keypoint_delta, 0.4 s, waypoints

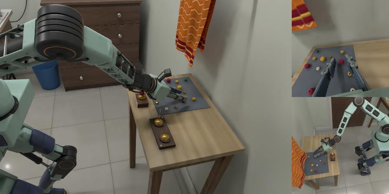R 182 600 723, 75 55 37, 45 -2 -89, 37. Base. Camera 653, 3 65 76, 100 -5 0

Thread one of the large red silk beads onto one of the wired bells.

R512524506 B500500500
